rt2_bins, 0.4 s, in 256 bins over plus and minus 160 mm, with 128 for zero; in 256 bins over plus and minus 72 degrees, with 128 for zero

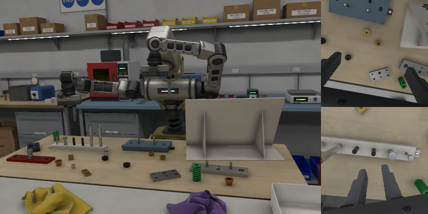R 363 -448 160, 0 0 -100, 34 -94 0, 25. L 403 15 298, 0 0 -100, 0 100 0, 110. Base. Camera 1572 344 467, -95 -25 -19, -25 97 -4

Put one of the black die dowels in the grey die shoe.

0 131 133 77 128 128 129 196 128 128 128 128 128 128 0 128 128 128
